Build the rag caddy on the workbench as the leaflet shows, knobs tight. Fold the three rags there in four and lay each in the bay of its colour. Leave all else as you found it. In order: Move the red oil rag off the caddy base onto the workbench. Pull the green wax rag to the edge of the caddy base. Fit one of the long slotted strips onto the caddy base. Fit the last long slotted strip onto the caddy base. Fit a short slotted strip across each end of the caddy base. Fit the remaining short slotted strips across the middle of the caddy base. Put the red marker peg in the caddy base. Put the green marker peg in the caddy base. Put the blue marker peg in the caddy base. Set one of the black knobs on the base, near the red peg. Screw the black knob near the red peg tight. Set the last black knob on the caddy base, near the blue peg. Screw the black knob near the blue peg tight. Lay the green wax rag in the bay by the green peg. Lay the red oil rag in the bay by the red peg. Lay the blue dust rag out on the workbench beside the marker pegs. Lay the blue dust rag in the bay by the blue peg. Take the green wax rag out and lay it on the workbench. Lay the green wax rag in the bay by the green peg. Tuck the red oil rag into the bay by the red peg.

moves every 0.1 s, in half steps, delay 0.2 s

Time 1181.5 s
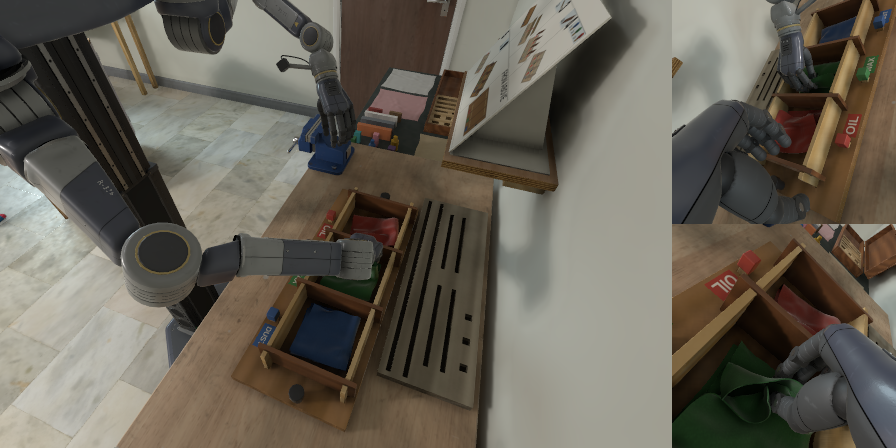C548 R514668370502600507526493596000t516541623i521556625m504555625r487551622l472553609e442591314 L497622442503600491460510591050t515486624i521420625m504420625r488420621l472418609e436548524

R495496493t500491501i500506500m500507500r500508500l500506500
R494496492503500500500r500506500l500506500
R494496492t500493500i500506500m500506500r500507500l500507500
R495496493
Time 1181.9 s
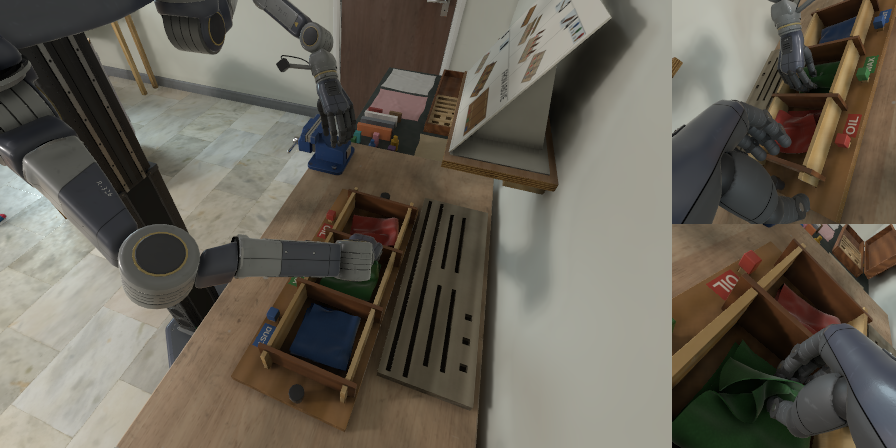C548 R513667369502600507526493596012t515534624i521560625m504561625r487560622l472561609e442591313 L497622442503600491460510591050t515486624i521420625m504420625r488420621l472418609e436548524

R495494493t500495500i500505500m500504500r500505500l500506500
R496494496t500496500i500504500m500504500r500504500l500505500
R497492497t500496500i500504500m500504500r500504500l500504500
R497488497501500499500t500496500i500503500m500503500r500503500l500503500
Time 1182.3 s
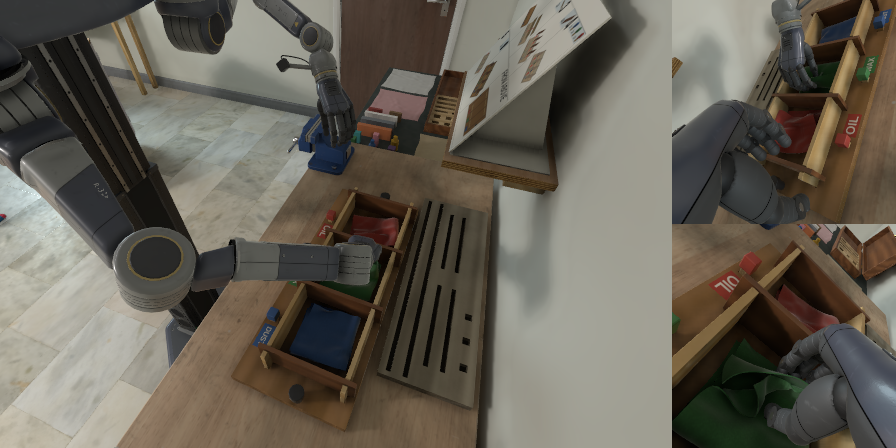C548 R513667367502600508526492596024t515528624i521566625m504566625r487567622l472568609e441591312 L497622442503600491460510591050t515486624i521420625m504420625r488420621l472418609e436548524

R496484499r500502500
R497480500t500497500i500502500m500502500r500502500l500502500
R499478501
R499476501501500501500i500502500m500502500r500502500l501502500
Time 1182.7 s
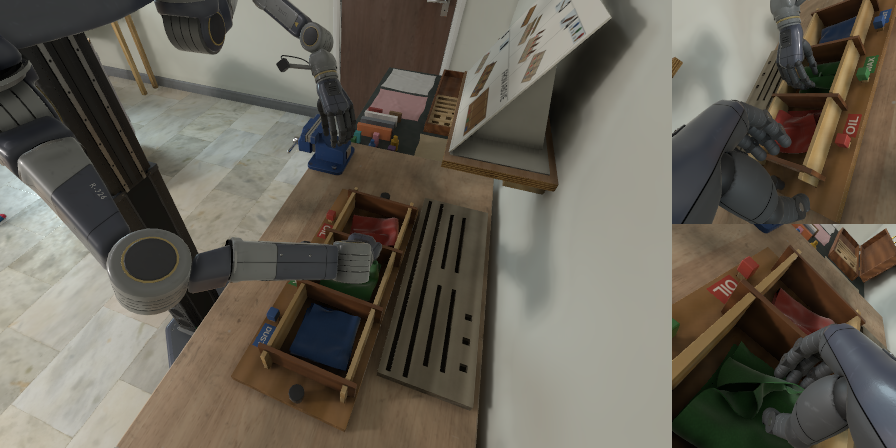C548 R513663367503600508526491596032t515523624i521570625m504570625r487571622l472572609e440590310 L497622442503600491460510591050t515486624i521420625m504420625r488420621l472418609e436548524

R497474500503500500500
R497468497t500498500i500502500m500502500r500502500l500502500
R495462493
R494462492
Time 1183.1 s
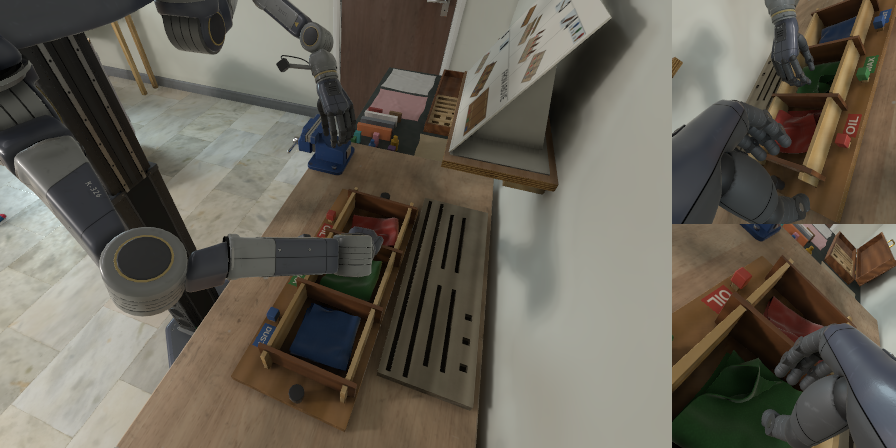C548 R513658368503600509526490596036t515522624i521572625m504572625r487573622l473575609e440587308 L497622442503600491460510591050t515486624i521420625m504420625r488420621l472418609e436548524

R495476493
hold
hold
hold
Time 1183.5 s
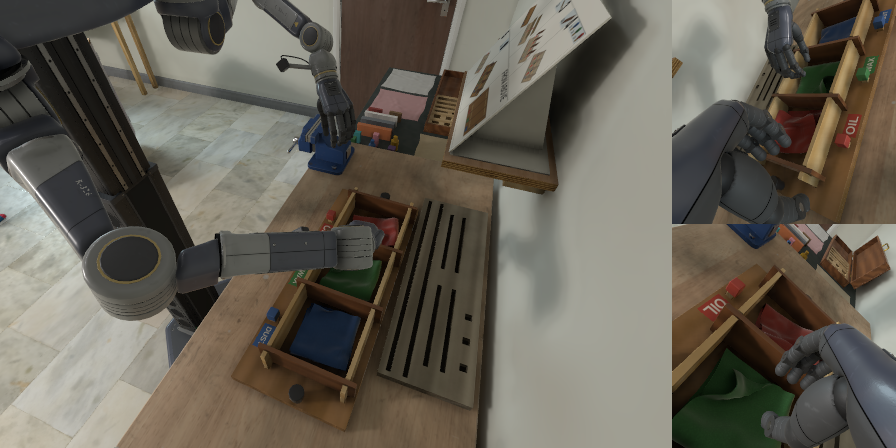C548 R513653366503600509526490596038t515520624i521573625m504573625r487574622l472575609e439584306 L497622442503600491460510591050t515486624i521420625m504420625r488420621l472418609e436548524

R496498502503500500500t500498500i500501500m500501500r500501500l500502500
R496498504504502498500t500496500i500504500m500504500r500504500l500504500
R496498507505504497500
R495498512507504498500t500496500i500504500m500504500r500504500l500504500
R497498513507502498500i500503500m500503500r500503500l500503500
R498500511508502497500t500496500i500504500m500504500r500504500l500504500
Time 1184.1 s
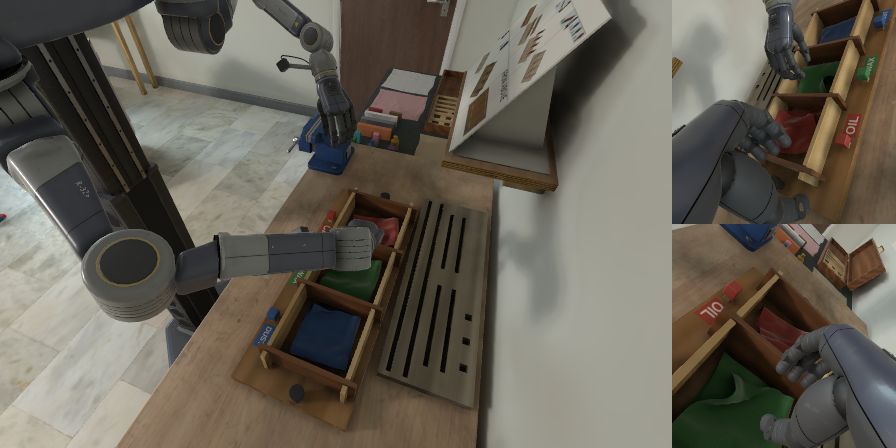C548 R512653368504599513527487595045t515517624i521577625m504577625r487577622l472579610e438586306 L497622442503600491460510591050t515486624i521420625m504420625r488420621l472418609e436548524

R498500511508504497500t500496500l500503500
R496500510507504498500t500496500i500503500m500503500r500504500l500503500
R495498512507504498500t500496500i500503500m500503500l500503500
R497498513508502497500i500504500m500503500r500503500l501503500
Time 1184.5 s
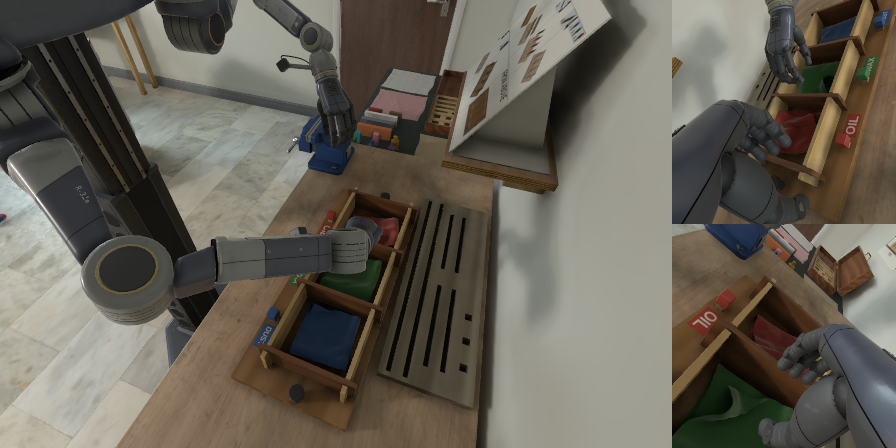C548 R513653371506598518529481594054t515512624i521581625m504581625r487582622l472584610e437589306 L497622442503600491460510591050t515486624i521420625m504420625r488420621l472418609e436548524

R497498513508502497500t500496500i500504500m500504500r500504500l501504500
R498500511508504497500i500503500
R496498510507504498500t500496500i500504500m500504500r500504500l500503499
R495498512507504498500
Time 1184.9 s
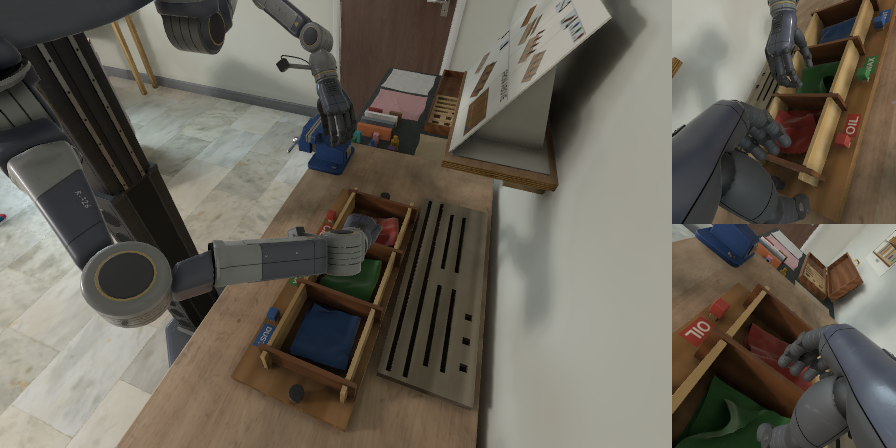C548 R512652374508597524531475592063t515508624i521586625m504585625r487586622l473589609e435592306 L497622442503600491460510591050t515486624i521420625m504420625r488420621l472418609e436548524

R497500513507504495500t501496500i500504500m500504500r500504500l499505498
R498500511507502495500
R496500510507502498500t500495500i500504500m500505500r500504500l500505498
R495502512507504498500t500497500i500502500m500503500
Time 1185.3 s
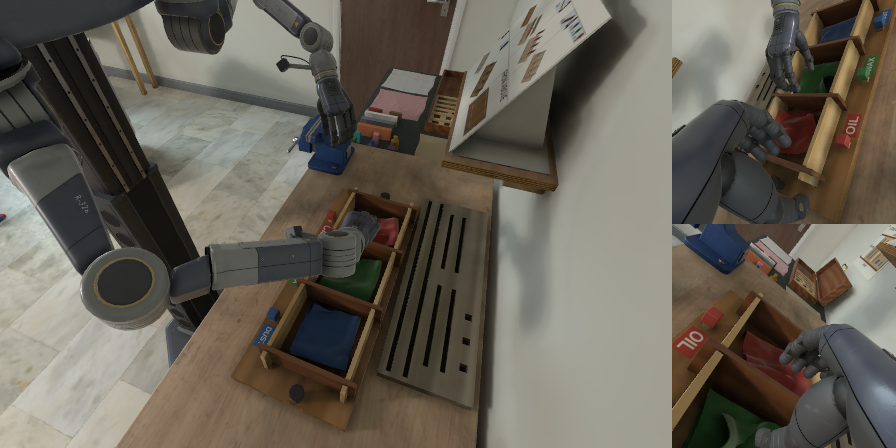C548 R512653378511595529533469589071t515504624i521590625m504590625r487591622l473590609e434594306 L497622442503600491460510591050t515486624i521420625m504420625r488420621l472418609e436548524

R497504513508504497500t500495500i500505500m500505500r500505500l499507497
R497506513508504497500t500497500i500503500m500502500r500503500l499505498
R497508513508504497500t500495500i500505500m500505500r500505500l499506497
R497508513507504495500t500497500i500503500m500503500r501503500
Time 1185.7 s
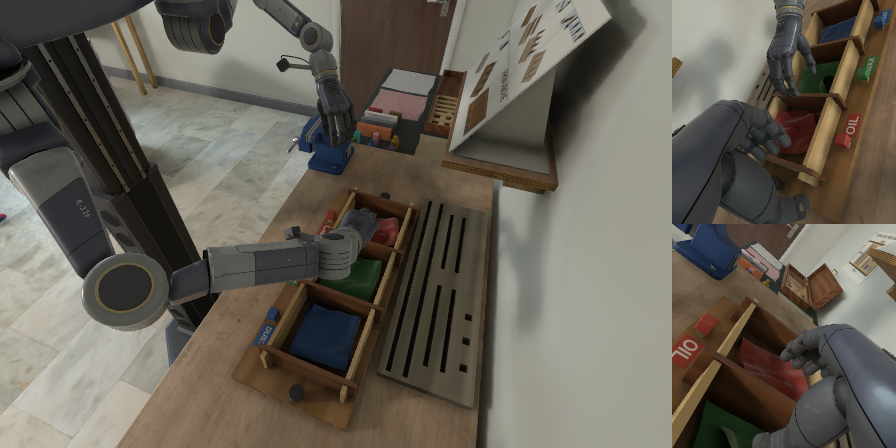C548 R512653381513593534534464587081t515499624i521595625m504595625r487596622l473594607e432598307 L497622442503600491460510591050t515486624i521420625m504420625r488420621l472418609e436548524

R497508513505504497500t500496500i500504500m500505500r501504500l500505498
R497508513508504497500
R497508513508504497500t500496500i500503500m500504500r500504500l499506497
R495508512505504497500i500502500
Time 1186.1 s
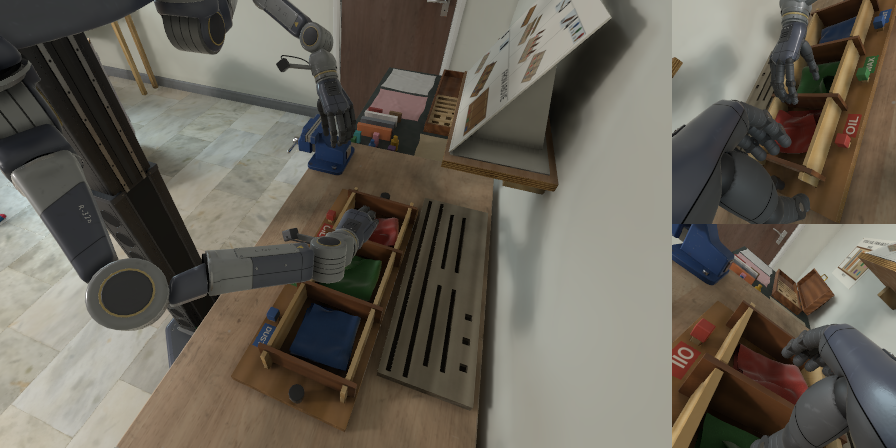C548 R512655384517591538536458583091t515494624i521600625m504600625r488600622l473597606e430602309 L497622442503600491460510591050t515486624i521420625m504420625r488420621l472418609e436548524

R496506510505502497500t500497499i500503499m500503500r500503500l499504498
R496504507505502497500t500499500
Rl500502499
hold
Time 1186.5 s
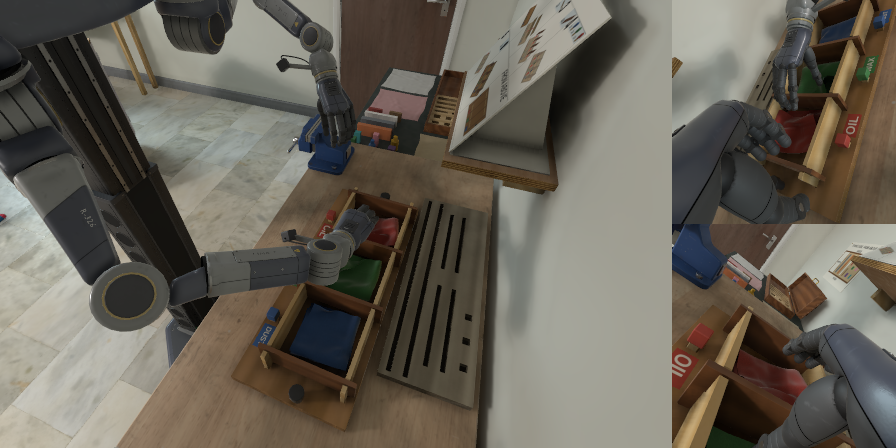C548 R512657386519589542537454581096t515490624i521603625m504603625r488604622l472601604e428605310 L497622442503600491460510591050t515486624i521420625m504420625r488420621l472418609e436548524

hold
R497502500
R497504500
R497504500
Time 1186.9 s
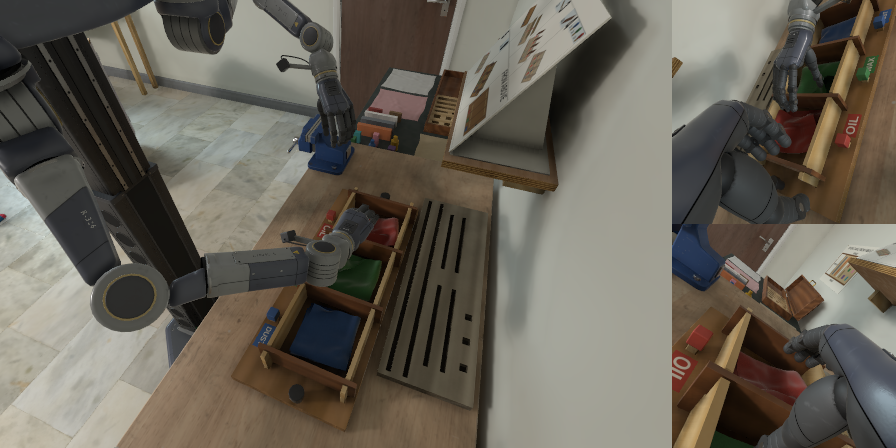C548 R512657387520588543537453580096t515490624i522604624m504604625r488605622l472603603e428606311 L497622442503600491460510591050t515486624i521420625m504420625r488420621l472418609e436548524

R496506499
R496508499
R496508499
R497506500
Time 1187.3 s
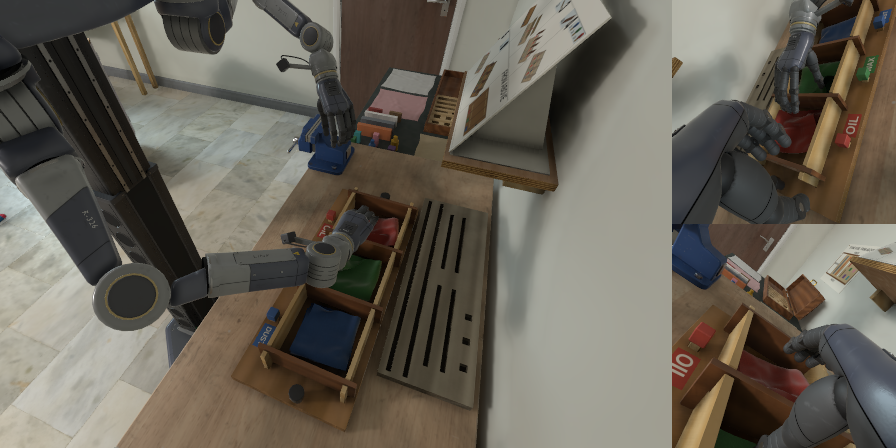C548 R512659387520588543537453580096t515490624i522604624m504604625r488605622l472603603e427607311 L497622442503600491460510591050t515486624i521420625m504420625r488420621l472418609e436548524

R497506500
R496506502
R496506504
R495504506
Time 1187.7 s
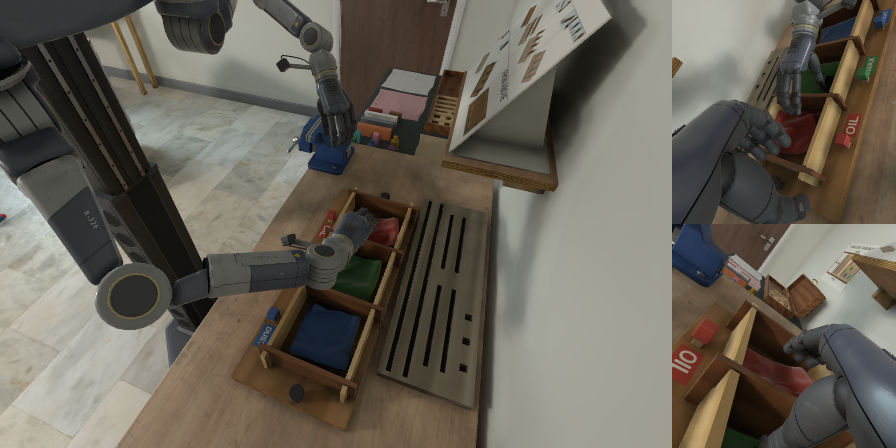C548 R512661387520588543537453580096t515490624i522604624m504604625r488605622l472603603e427608312 L497622442503600491460510591050t515486624i521420625m504420625r488420621l472418609e436548524

R495502506
R495502506
R496504507
R496502507
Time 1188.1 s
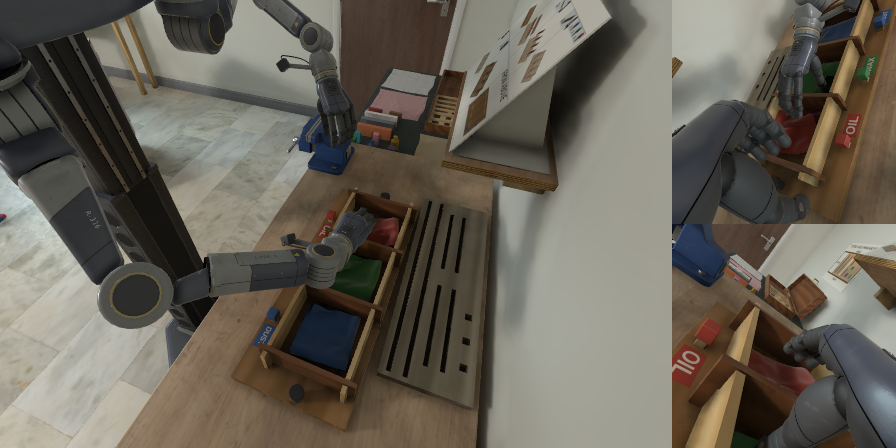C548 R511662389520588543537453580096t515490624i522604624m504604625r488605622l472603603e427608313 L497622442503600491460510591050t515486624i521420625m504420625r488420621l472418609e436548524

R496500507
R493498507
R493498507
R495500506
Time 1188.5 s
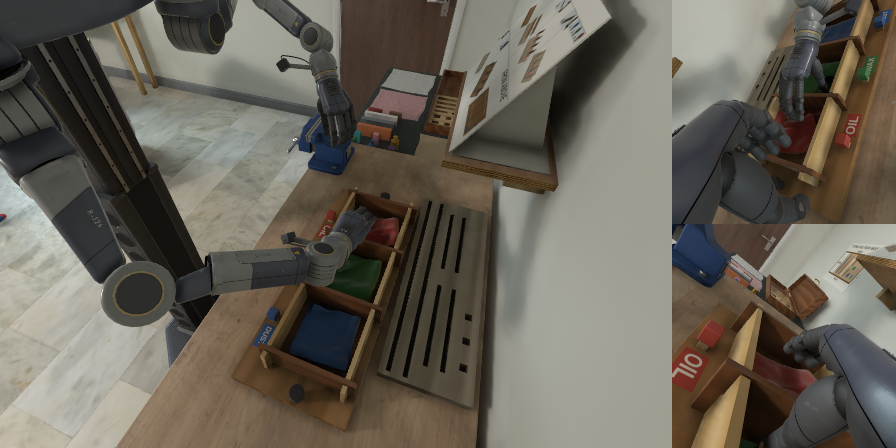C548 R511662391520588543537453580096t515490624i522604624m504604625r488605622l472603603e428609314 L497622442503600491460510591050t515486624i521420625m504420625r488420621l472418609e436548524

R496500507
R496498507
R496498507
R493498507
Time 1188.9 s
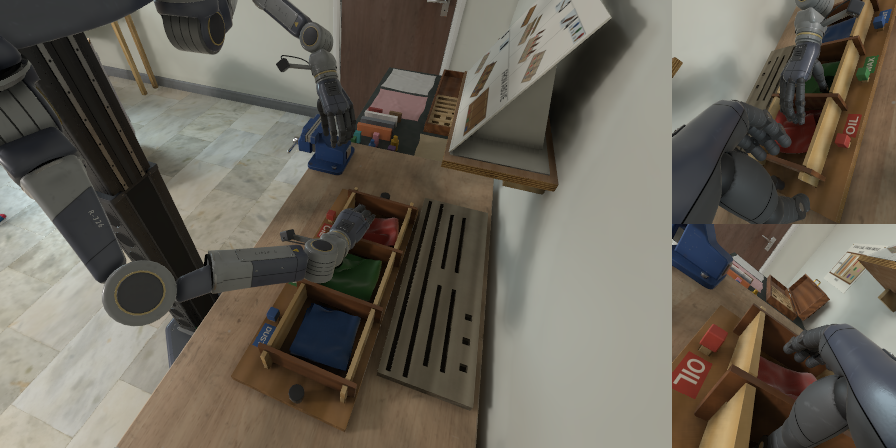C548 R511663393520588543537453580096t515490624i522604624m504604625r488605622l472603603e428609314 L497622442503600491460510591050t515486624i521420625m504420625r488420621l472418609e436548524

R493498507
R496494504
R496492504
R497490500
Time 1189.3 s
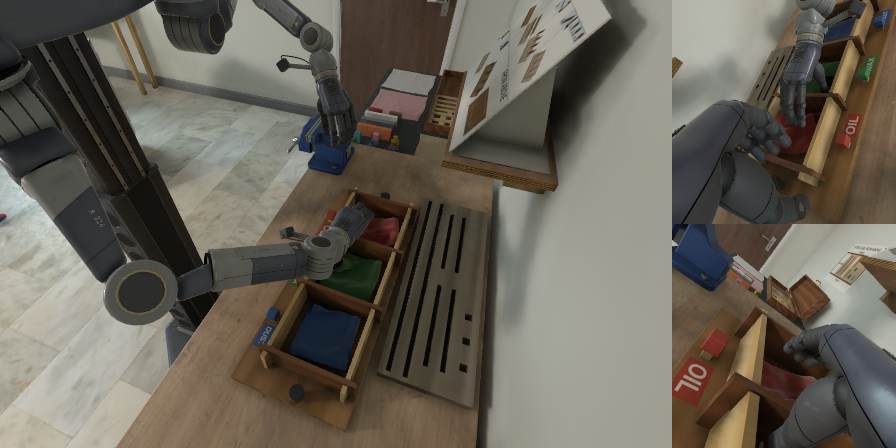C548 R510662394520588543537453580096t515490624i522604624m504604625r488605622l472603603e428609314 L497622442503600491460510591050t515486624i521420625m504420625r488420621l472418609e436548524

R497490497
R497492497
R497494500
hold
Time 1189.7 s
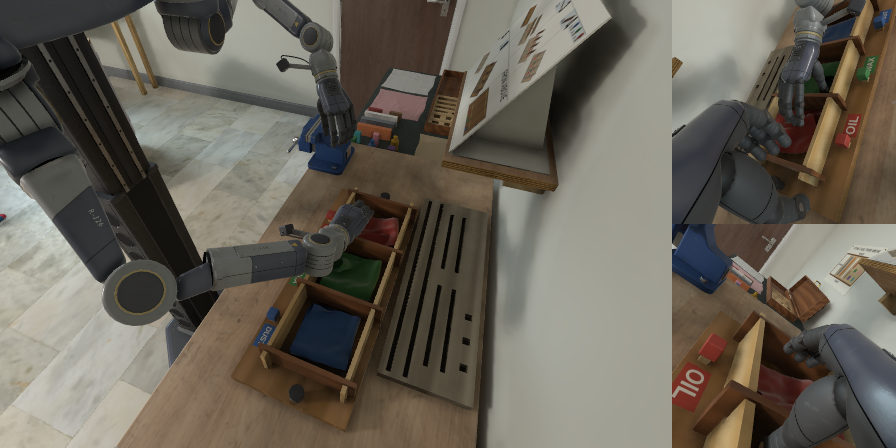C548 R510661394520588543537453580096t515490624i522604624m504604625r488605622l472603603e428608313 L497622442503600491460510591050t515486624i521420625m504420625r488420621l472418609e436548524

hold
hold
R497492495
R497484492
R499476489
